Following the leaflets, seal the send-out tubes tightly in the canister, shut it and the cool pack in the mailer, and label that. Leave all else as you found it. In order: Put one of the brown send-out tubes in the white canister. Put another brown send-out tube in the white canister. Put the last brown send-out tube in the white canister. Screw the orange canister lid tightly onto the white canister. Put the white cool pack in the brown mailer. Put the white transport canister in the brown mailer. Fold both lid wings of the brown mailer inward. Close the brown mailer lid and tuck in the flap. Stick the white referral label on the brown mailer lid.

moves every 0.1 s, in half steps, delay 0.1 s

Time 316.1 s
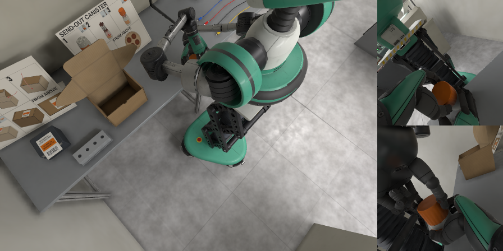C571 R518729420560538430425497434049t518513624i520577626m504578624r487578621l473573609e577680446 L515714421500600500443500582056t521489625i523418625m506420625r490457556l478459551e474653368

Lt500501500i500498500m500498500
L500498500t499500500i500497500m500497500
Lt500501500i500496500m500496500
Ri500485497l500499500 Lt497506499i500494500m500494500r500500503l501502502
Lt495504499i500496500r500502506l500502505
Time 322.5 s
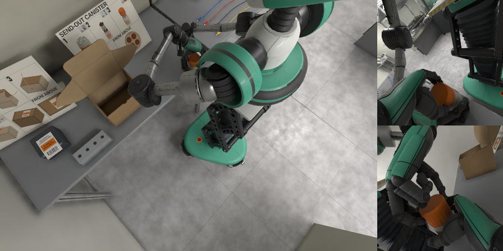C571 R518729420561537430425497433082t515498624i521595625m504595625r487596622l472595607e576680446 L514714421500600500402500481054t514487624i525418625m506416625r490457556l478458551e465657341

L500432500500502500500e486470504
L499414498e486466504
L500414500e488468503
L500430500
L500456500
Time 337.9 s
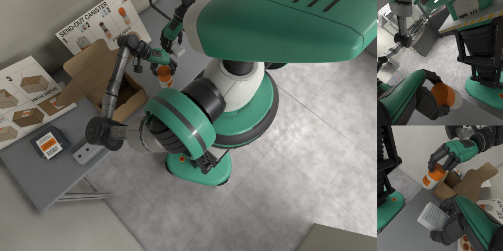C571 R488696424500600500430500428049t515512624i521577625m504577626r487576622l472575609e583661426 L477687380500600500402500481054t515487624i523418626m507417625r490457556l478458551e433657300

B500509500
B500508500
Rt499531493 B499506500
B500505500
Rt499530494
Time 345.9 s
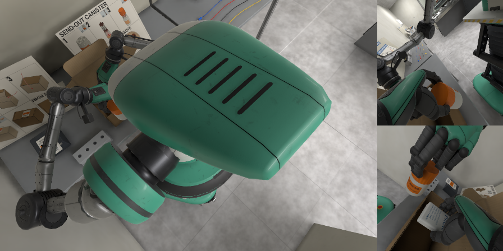C571 R420696368501600499432500427049t515512624i521576625m504576626r487576622l472575609e515664385 L431679336500600501424500435054t516487624i523418625m507417625r490457556l478458551e400651243

R463536479499500502500
R486532493
hold
R502502501
hold
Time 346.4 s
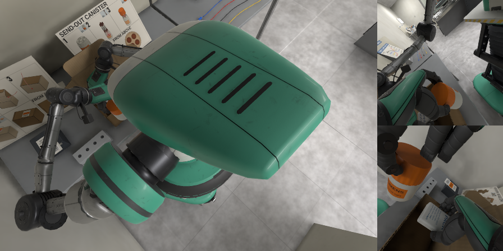C571 R411703362500600498432499427049t515512624i521576625m504576626r487576622l472575609e507664380 L430679336500600500424500435054t516487624i523418625m507417625r490457556l478458551e400650242

hold
R502526499
R504554501500502500500 Lt502465491
R504576501
R500582500
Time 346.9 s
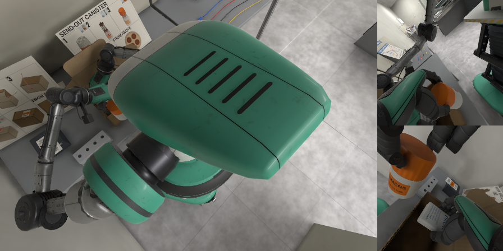C571 R411710362500600498431499427049t515512624i521576625m504576626r487576622l472575609e508667379 L430679336500600500424500435054t515487624i523418625m507417625r490457556l478458551e400650242

R500586500
R500586500
R500584500
R499580498
R500566500
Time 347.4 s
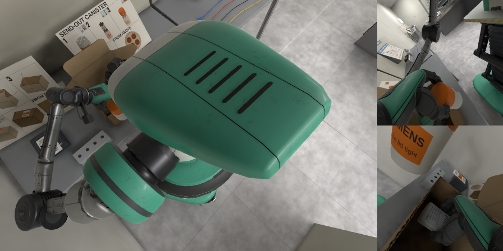C571 R412732362500600498431499427049t515512624i521576625m504576626r487576622l472575609e506670372 L430679336500600500424500435054t515487624i523418625m507417625r490457556l478458551e400650242

R500548500
R500526500
hold
hold
hold
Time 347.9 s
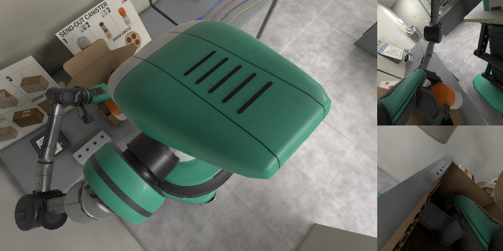C571 R412740362500600498431499427049t515512624i521576625m504576626r487576622l472575609e505671370 L430679336500600500424500435054t515487624i523418625m507417625r490457556l478458551e400650242

hold
Rt499524496i500487498m501494499r500498500l500498500
Rt500508499i500496499m500498499r500499500l500499500
Rt500499500i500501500m500501500r500501500l500501500
Rt500499500r500501500l500502500
Rt500499500i500502500m500502500r500502500l500502500
Rt500499500i500502500m500503500r500503500l500503500
Rt500496500i500506500m500506500r500507500l500507500
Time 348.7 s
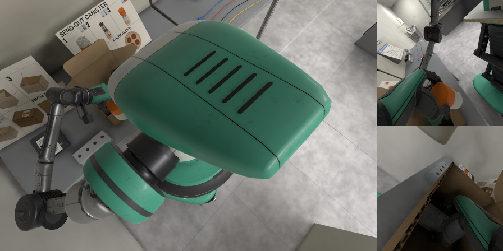C571 R412740362500600498431499427055t515509624i521579625m504578626r487578622l472577609e505671370 L430679336500600500424500435054t515487624i523418625m507417625r490457556l478458551e400650242

R500500500t500493500i500509500m500510500r500511500l500513500
Rt500496500i500508500m500508500l500510500
Rt500499500
R500496500l500501500
R502482499t500501500
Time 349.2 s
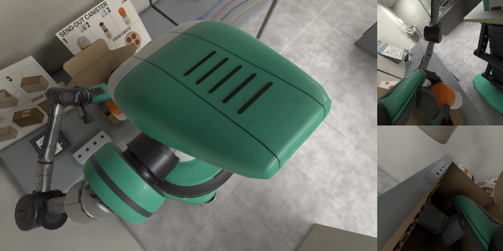C571 R411740362500600499431499427069t515504624i521588625m504588626r487589622l472590609e505671370 L430679336500600500424500435054t515487624i523418625m507417625r490457556l478458551e400650242

R502466499
R502448499
R500434500
R500426500
R502424499498500499500
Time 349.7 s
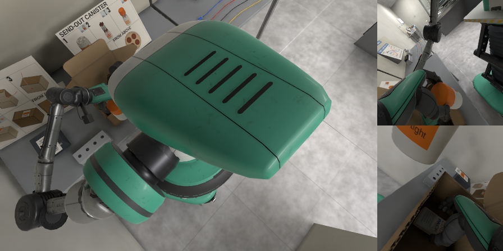C571 R411729362499600499431499427069t515505624i521588625m504589626r487589622l472590609e508670374 L430679336500600500424500435054t515487624i523418625m507417625r490457556l478458551e400650242

R502424499e505482526
R500424500
R500426500
R502426499500500500500
R507428502505496505500
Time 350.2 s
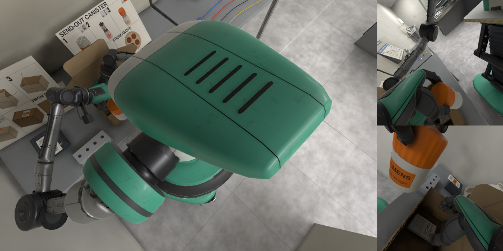C571 R411710362500600498431498427069t515505624i521588625m504589626r487589622l472590609e509666379 L430679336500600500424500435054t515487624i523418625m507417625r490457556l478458551e400650242

R513430509510490508500
R532424527514484513500
R554420546513482517500 L501498504500498500500
R575422565507480519500 L500500516500490500500
R589432577500476516500 L497502536500480500500
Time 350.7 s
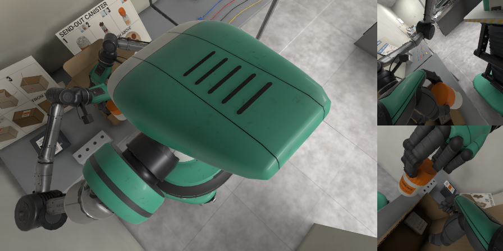C571 R418691369488599507439498420069t515505624i521588625m504589626r487589622l472590609e518663388 L430679336500600500425500434054t515487624i523418625m507417625r490457556l478458551e400651243

R596442588492474517500 L495502557500466500500
R592450595486474516500 L491502575500456500500
R578456605480472518500 L490498588500450500500
R555456613476472519500 L488494594500448500500
R516452614478472518500 L488486601501446502500
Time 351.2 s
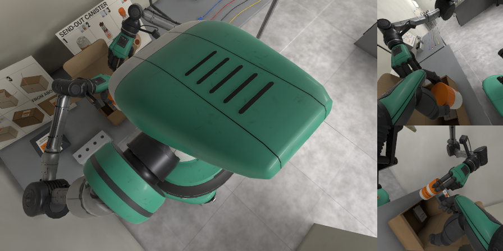C571 R438678389474596496457485411069t515505624i521588625m504589626r487589622l472590609e533660394 L429680351500600500447500415054t515487624i523418625m507417625r490457556l478458551e400654252

R479452605484474517500 L488486601501446502500
R453466581495480512500 L489498588501448502500
R449486555504486507500 L490514569502454499500
R462512529509492502500 L494528541502464501500
R482526511508496500500 L498532517502476501500
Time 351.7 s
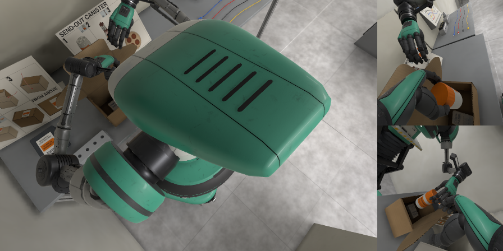C571 R434669411464591480478471407069t515505624i521588625m504589626r487589622l472590609e518648398 L426680373501600499488499401054t515487624i523418625m507417625r490457556l478458551e403656271

R496524501 L503522503
L502508499
R500502500
hold
hold
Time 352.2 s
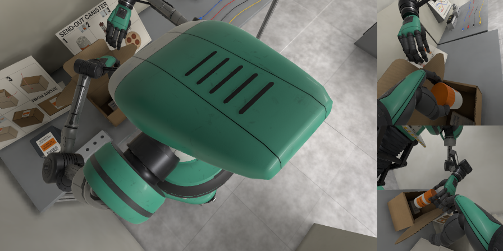C571 R432673412465592482480474406069t515505624i521588625m504589626r487589622l472590609e514646397 L426684376500600500498500400054t515487624i523418625m507417625r490457556l478458551e405658272

R500500500 L497496503500488500500
L495494505498474499500
L494490508498466499500
L492490508498464499500
L493498506498472499500
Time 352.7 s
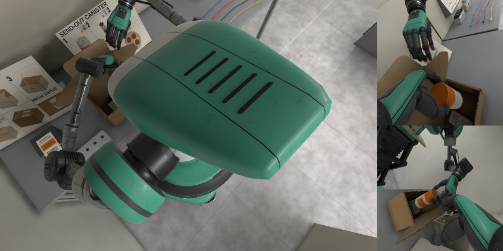C571 R432673412465592482480474406069t515505624i521588625m504589626r487589622l472590609e514646397 L424683377501600499515499401054t515487624i523418625m507417625r490457556l478458551e406658275

L494506502498482501500
L498508501498492501500
hold
hold
hold
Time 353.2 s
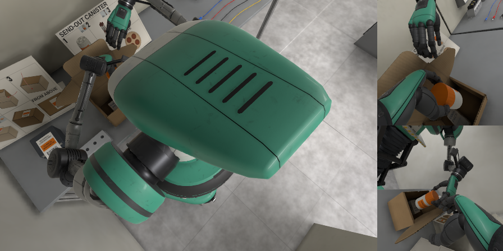C571 R431673413465592482480474406069t515505624i521588625m504589626r487589622l472590609e514646397 L423684377502600498527497404054t515487624i523418625m507417625r490457556l478458551e407659276

hold
L501502498500484500500
L501506498500470500500
L502514499500462500500
L502522501499466502500
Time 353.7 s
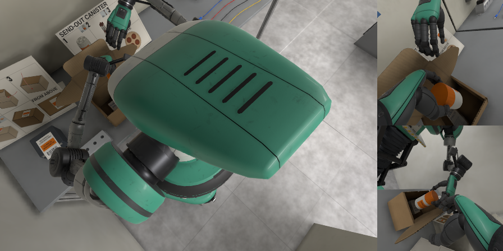C571 R431673412465592482480474406069t515505624i521588625m504589626r487589622l472590609e514646397 L423686377502600498542498409054t515487624i523418625m507417625r490457556l478458551e409661277

L502548501499478502500e511514503
L500572500
L499590498500498500500
L499590498
L499590498
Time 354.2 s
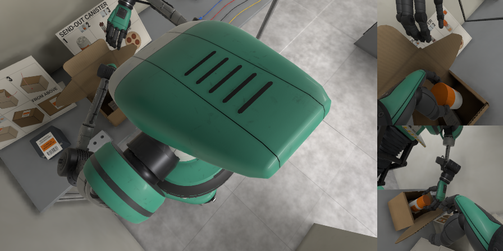C571 R431673413465592482480474406069t515505624i521588625m504589626r487589622l472590609e514647397 L424703377502600498551497414054t515487624i523418625m507417625r490457556l478458551e412666275

L502584499
L502570499
L502552499
L500528500
hold
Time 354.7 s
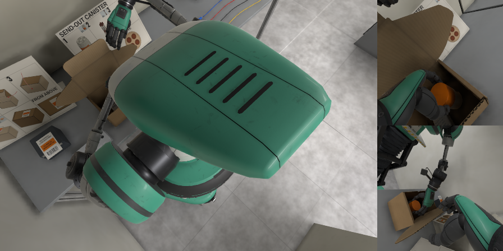C571 R432673413465592482480474406069t515505624i521588625m504589626r487589622l472590609e514647397 L424719377501600498551498414054t515487624i523419625m507417625r490457556l478458551e416670273

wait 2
L500502500t502473495i498513499m501514497
Lt500491499i499504500m500505499
Lt500501500i500499500m500499500
Lt500501500i500499500m500499500
Lt500501500i500498500m500498500
